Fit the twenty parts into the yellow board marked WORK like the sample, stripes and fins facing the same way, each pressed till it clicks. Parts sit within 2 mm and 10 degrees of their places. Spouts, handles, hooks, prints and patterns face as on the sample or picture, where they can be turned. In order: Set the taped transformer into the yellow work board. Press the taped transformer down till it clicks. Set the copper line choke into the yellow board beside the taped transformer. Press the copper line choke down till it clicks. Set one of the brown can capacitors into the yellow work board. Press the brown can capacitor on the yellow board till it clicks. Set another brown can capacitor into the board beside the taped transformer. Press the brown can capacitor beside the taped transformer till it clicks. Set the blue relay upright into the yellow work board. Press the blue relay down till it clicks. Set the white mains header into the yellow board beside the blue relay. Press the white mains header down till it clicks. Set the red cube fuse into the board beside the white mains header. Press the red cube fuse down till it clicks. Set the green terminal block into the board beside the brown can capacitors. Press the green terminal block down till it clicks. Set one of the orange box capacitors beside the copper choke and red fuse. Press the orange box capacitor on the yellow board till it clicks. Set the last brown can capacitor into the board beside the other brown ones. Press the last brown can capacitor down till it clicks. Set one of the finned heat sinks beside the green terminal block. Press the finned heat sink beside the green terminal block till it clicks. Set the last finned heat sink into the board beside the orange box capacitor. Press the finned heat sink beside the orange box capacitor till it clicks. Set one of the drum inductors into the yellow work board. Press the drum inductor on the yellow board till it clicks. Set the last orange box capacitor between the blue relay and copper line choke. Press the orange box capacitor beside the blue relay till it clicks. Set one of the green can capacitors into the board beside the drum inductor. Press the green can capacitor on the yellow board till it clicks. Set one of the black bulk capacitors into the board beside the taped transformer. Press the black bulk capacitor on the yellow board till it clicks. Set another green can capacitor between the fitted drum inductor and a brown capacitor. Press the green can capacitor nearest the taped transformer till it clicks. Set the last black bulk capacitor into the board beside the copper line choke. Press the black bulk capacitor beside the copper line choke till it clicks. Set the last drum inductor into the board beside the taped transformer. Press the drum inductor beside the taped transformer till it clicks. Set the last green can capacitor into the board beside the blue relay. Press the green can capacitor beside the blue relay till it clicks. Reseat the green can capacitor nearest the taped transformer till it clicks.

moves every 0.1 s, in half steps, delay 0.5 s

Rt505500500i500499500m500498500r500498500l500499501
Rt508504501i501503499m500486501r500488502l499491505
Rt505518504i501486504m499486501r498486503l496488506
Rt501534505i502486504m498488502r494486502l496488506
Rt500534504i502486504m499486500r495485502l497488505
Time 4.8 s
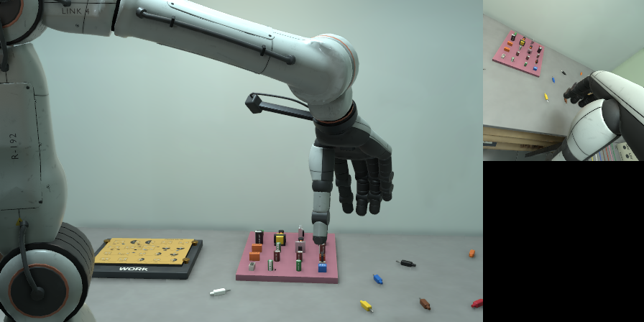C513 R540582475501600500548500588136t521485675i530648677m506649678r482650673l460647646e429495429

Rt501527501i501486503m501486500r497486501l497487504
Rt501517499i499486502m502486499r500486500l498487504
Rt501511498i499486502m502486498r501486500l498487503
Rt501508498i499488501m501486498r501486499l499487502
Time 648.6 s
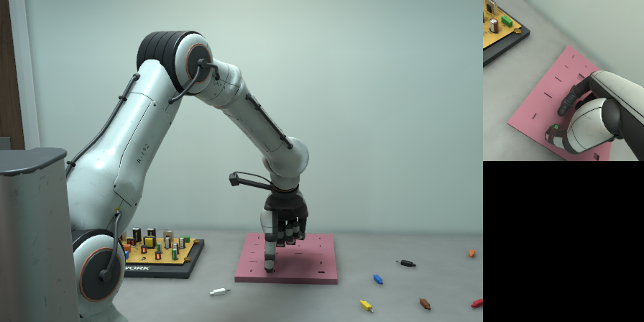C513 R519642575495598480508520598012t532541679i529592674m508557591r486553583l470554577e474517484

Rt503519495
Rt502518495i504513503
Rt501517495i502513503
Rt499516495i500513502
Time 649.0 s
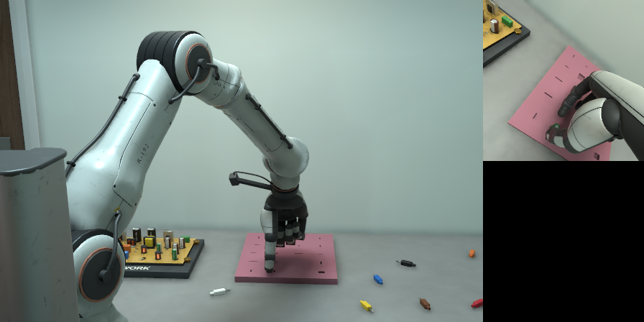C513 R519642574495598480508520598011t532542679i529592674m508557591r486553583l470554577e474517484

Rt497516495i497513502
Rt497517495i497513503
Rt497520494i496511502
Rt499522494
Rt500524494i500510503
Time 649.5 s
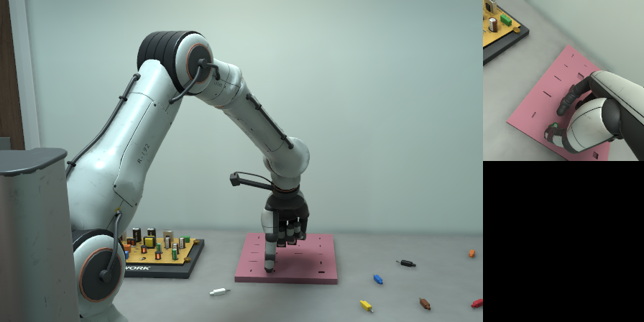C513 R519642574496598480508520598012t534542678i531592673m508557591r486553583l470554577e474517484

Rt502526493i503508503
Rt503526493i504506503
Rt504525493i504505502
Rt503525493i503503502
Ri502502502
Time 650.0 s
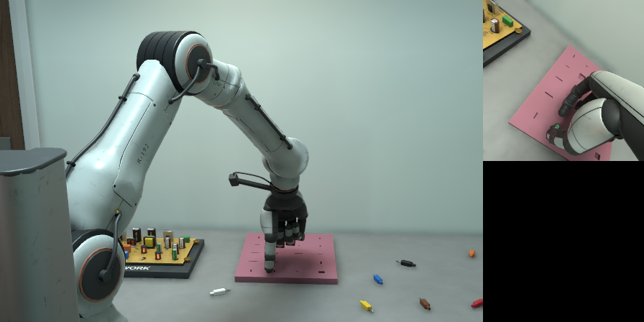C513 R518642574495598480508520598011t530542677i527593672m508557591r486553583l470554577e474517484

Rt506507497i500501502
Rt508486499i498501502
Rt509485499i497502502
Rt506482499i497506502
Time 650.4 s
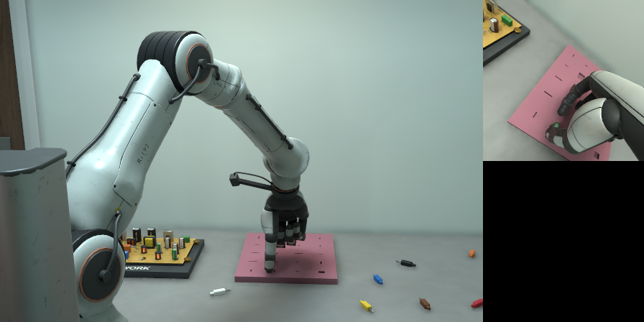C513 R519642574496598480508520598011t534543678i531593673m508557591r486553583l470554577e474517484

Rt496481499i497513503
Rt492491500i498513503
Rt492499500i499513503
Rt496504501i502513504
Ri504513504
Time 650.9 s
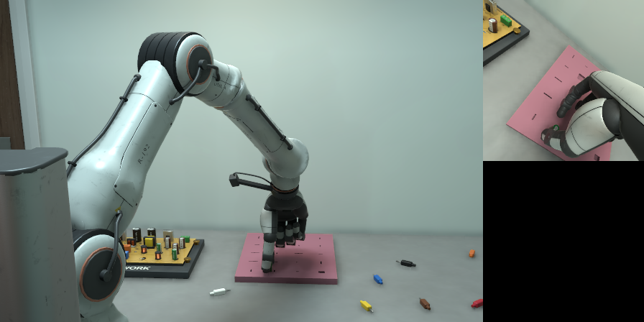C513 R519643576496598480508520598020t542530677i529587672m508557591r486553583l470554577e474518485

hold
Ri504513503
Ri502513503
Ri500513503
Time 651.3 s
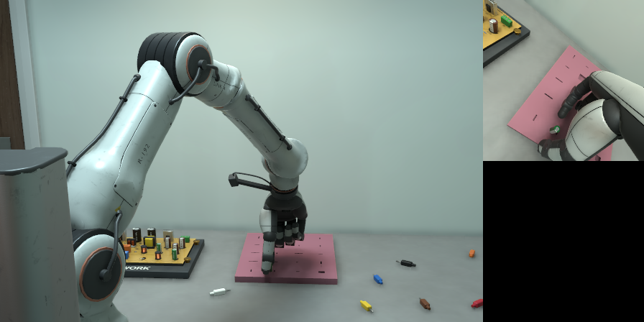C513 R518643576495598480508520598032t535519677i528588671m508557591r486553583l470554577e474518485

Ri498513503
R496508498i497513503
R497504497i497513503
R499500498i497512503
R499496498i499510503
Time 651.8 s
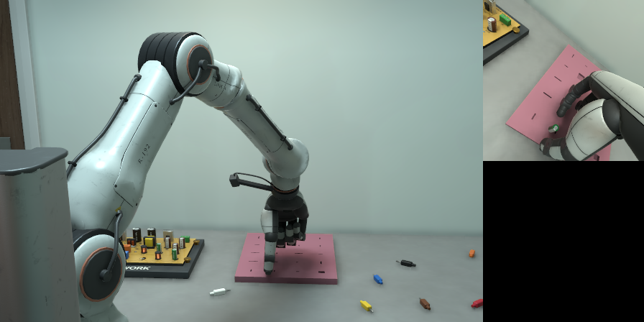C513 R519643575496598480508520598030t534521677i531589671m508557591r486553583l470554577e474518485

R499490498i501506503
R499486498i503501502
R499484498i503496502
R499484498t498501500i502498502
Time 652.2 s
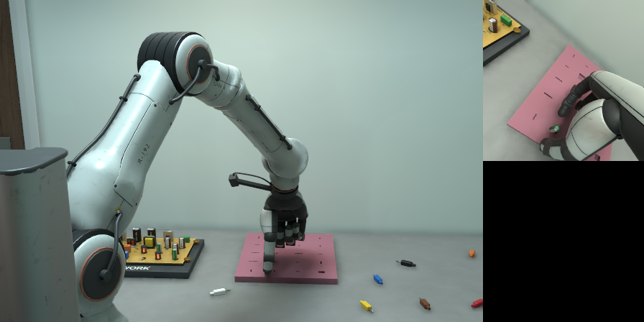C513 R519643575496598480508521598032t534521677i528593672m508557591r486553583l470554577e474518484

R499488498t497502500i500502502
Ri500505502
Rt498502500i500505502
Ri500503501
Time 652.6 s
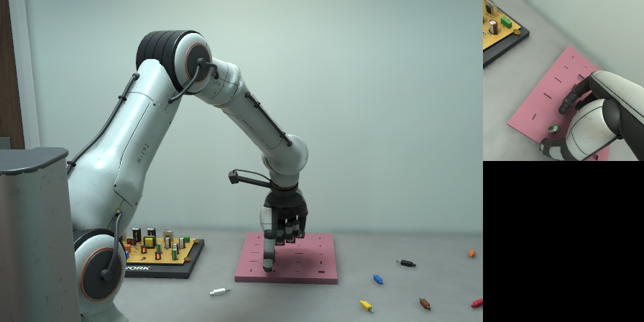C513 R519640575496598479508521597035t534521677i529598675m508557591r486553583l470554577e473517484

hold
hold
hold
hold
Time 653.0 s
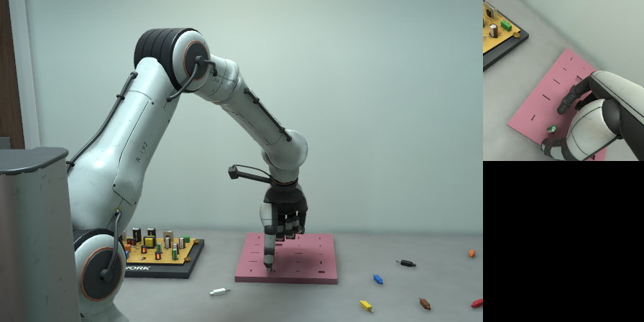C513 R519639575496598479508521597035t531523677i530600677m508557591r486553583l470554577e473516483

hold
hold
hold
hold
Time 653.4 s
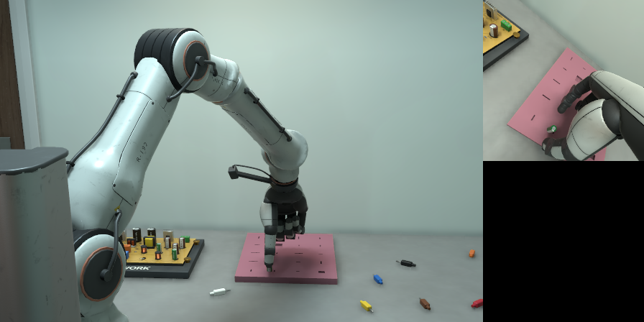C513 R519639575496598479508521597035t531524677i530602678m508557591r486553583l470554577e473516483

hold
hold
hold
hold
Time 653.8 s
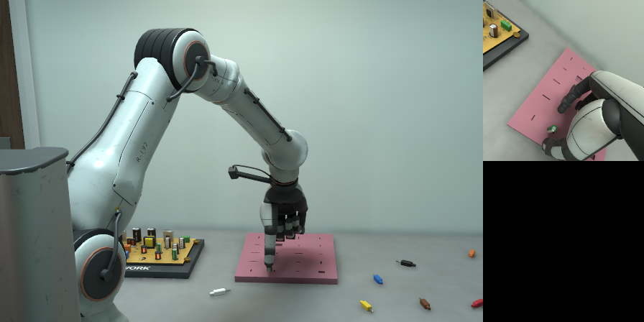C513 R519639575496598479508521597035t531524677i530602678m508557591r486553583l470554577e473516483

hold
hold
Rt499516500i500494501
hold
Ri500494501
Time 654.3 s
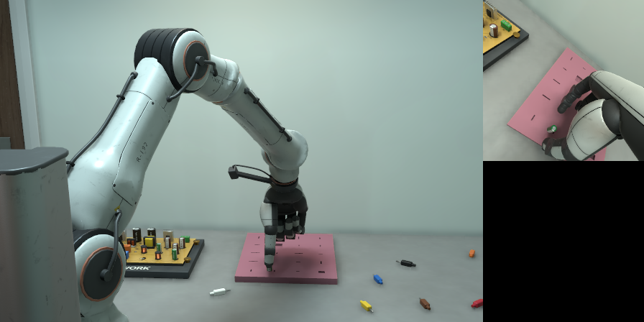C513 R519639575496598479508521597035t531524677i530602678m508557591r486553583l470554577e473516483

Ri500492500
Rt500502499i500491499
Rt500503499i500491499
Rt500502499
Rt500502500
